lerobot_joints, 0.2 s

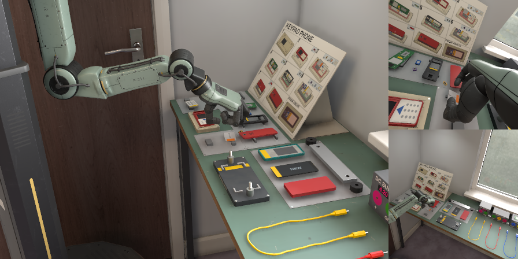R joints 43 -7 109 10 -65 4, 458 -264 42, 14 15 -98, 72 -69 0, 21, tips 22 28 129, 23 84 130, 8 52 90, -13 48 80. Torso joints 721. Camera -404 -1189 667, 55 70 -45, 77 -64 -4
{"j1.pos": 42.9, "j2.pos": -6.6, "j3.pos": 109.3, "j4.pos": 9.9, "j5.pos": -65.2, "j6.pos": 3.8, "grip.pos": 18, "thumb_x.pos": 22.0, "thumb_y.pos": 28.0, "thumb_z.pos": 128.7, "index_x.pos": 22.6, "index_y.pos": 84.3, "index_z.pos": 130.0, "middle_x.pos": 7.8, "middle_y.pos": 52.5, "middle_z.pos": 89.6, "ring_x.pos": -13.4, "ring_y.pos": 48.4, "ring_z.pos": 79.7, "t1.pos": 720.6}

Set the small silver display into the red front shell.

{"j1.pos": 47.0, "j2.pos": -4.6, "j3.pos": 105.6, "j4.pos": 17.8, "j5.pos": -66.0, "j6.pos": -7.4, "grip.pos": 18, "thumb_x.pos": 22.0, "thumb_y.pos": 27.9, "thumb_z.pos": 128.7, "index_x.pos": 22.6, "index_y.pos": 84.5, "index_z.pos": 130.1, "middle_x.pos": 7.8, "middle_y.pos": 52.5, "middle_z.pos": 89.6, "ring_x.pos": -13.4, "ring_y.pos": 48.4, "ring_z.pos": 79.8, "t1.pos": 720.6}
